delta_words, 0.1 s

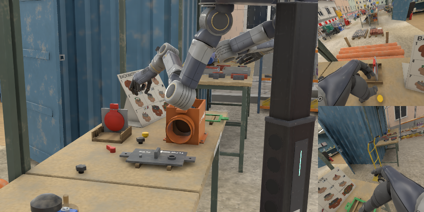R 425 211 2119, -81 57 13, 16 -1 99, 96, tips 15 -12 123, 21 106 124, 4 106 125, -13 107 122, -28 104 102. L -80 323 1786, -4 91 42, 99 -3 14, 28, tips 15 -25 124, 24 -68 125, 7 -68 125, -10 -40 66, -21 -39 60. Base. Camera 544, 0 21 98, 100 0 0

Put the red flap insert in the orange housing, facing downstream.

R right 0 tipaway 0 L left 36 down 5 away 7 ccw 21 close 1t500500500m500500500r500500499l500500500 B500500500
